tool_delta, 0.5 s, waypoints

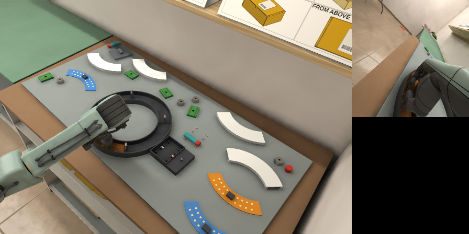R -211 729 587, 10 99 11, -74 0 67, 9, tips 22 35 130, 24 72 131, 8 54 76, -14 52 68. Base. Camera 1510, 4 72 69, 100 -5 0

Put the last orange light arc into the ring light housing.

R501500500500499500510t500494499i499509499m500498509r500499506
